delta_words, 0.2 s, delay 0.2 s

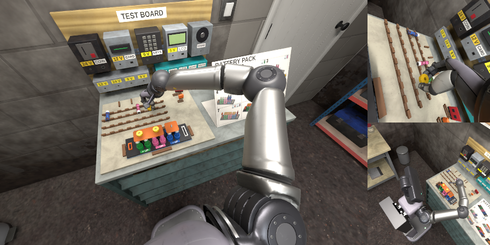R -156 440 434, 0 100 1, -78 -1 62, 17, tips 12 23 104, 20 54 105, 6 52 105, -9 37 47. Base. Head -25 52. Camera 1385, 0 79 61, 100 0 0

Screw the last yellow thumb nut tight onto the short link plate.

R right 83 up 20 near 77 tipnear 1 ccw 2 close 15t500507498i500497499m500496498r500500500 B500500500
